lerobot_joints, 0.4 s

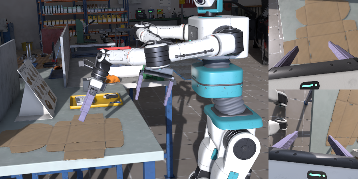R joints 93 22 -101 131 71 -85 19, 332 -50 920, 26 1 -97, 97 4 26, 128. L joints 85 24 -93 80 64 -72 63, 636 118 919, 43 2 -90, 4 -100 0, 128. Torso joints 383. Base. Camera 472 1609 1355, -4 -97 -22, -100 5 -4
{"right_j1.pos": 93.1, "right_j2.pos": 21.8, "right_j3.pos": -100.9, "right_j4.pos": 131.2, "right_j5.pos": 71.3, "right_j6.pos": -85.5, "right_j7.pos": 19.0, "right_grip.pos": 100, "left_j1.pos": 85.2, "left_j2.pos": 24.0, "left_j3.pos": -92.9, "left_j4.pos": 79.5, "left_j5.pos": 63.7, "left_j6.pos": -71.6, "left_j7.pos": 63.1, "left_grip.pos": 100, "t1.pos": 383.5, "forward.pos": 0.0, "left.pos": 0.0, "turn_left.pos": 0.0}

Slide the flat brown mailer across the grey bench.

{"right_j1.pos": 93.1, "right_j2.pos": 21.8, "right_j3.pos": -100.9, "right_j4.pos": 131.2, "right_j5.pos": 71.3, "right_j6.pos": -85.5, "right_j7.pos": 19.1, "right_grip.pos": 100, "left_j1.pos": 82.4, "left_j2.pos": 13.0, "left_j3.pos": -91.6, "left_j4.pos": 58.1, "left_j5.pos": 65.2, "left_j6.pos": -67.0, "left_j7.pos": 53.3, "left_grip.pos": 69, "t1.pos": 383.5, "forward.pos": 0.0, "left.pos": 0.0, "turn_left.pos": 0.0}
